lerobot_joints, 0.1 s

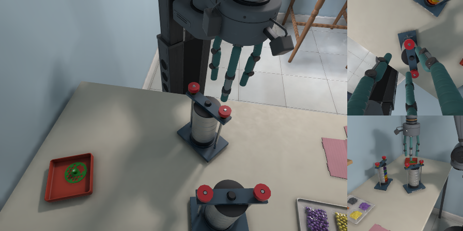R joints 15 28 6 105 -23 80 74, 429 -246 286, 0 -1 -100, 65 -76 1, 65. Torso joints 797. Base. Camera 668 -539 657, -50 30 -81, 54 84 -2
{"j1.pos": 14.8, "j2.pos": 28.4, "j3.pos": 6.5, "j4.pos": 105.3, "j5.pos": -23.1, "j6.pos": 80.2, "j7.pos": 73.8, "grip.pos": 51, "t1.pos": 796.5, "forward.pos": 0.0, "left.pos": 0.0, "turn_left.pos": 0.0}

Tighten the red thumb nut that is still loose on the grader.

{"j1.pos": 15.6, "j2.pos": 28.3, "j3.pos": 2.6, "j4.pos": 105.0, "j5.pos": -25.4, "j6.pos": 86.4, "j7.pos": 70.7, "grip.pos": 55, "t1.pos": 796.5, "forward.pos": 0.1, "left.pos": 0.1, "turn_left.pos": 0.0}
